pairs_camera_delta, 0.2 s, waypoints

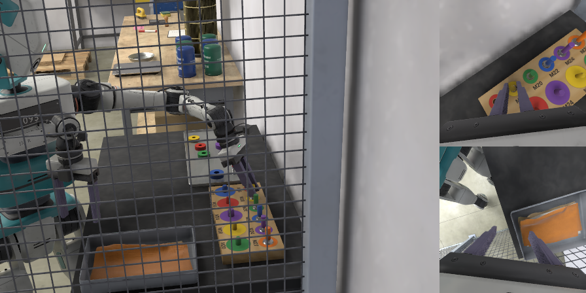R -378 185 1549, 5 91 40, 94 9 -32, 90. L 106 138 1799, 43 88 21, -37 38 -84, 22. Base. Camera 1756, -5 -92 -40

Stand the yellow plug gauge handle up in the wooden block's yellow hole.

R: position x=+0 y=+0 z=+0 | L: position x=+0 y=+0 z=+0 grip=+12
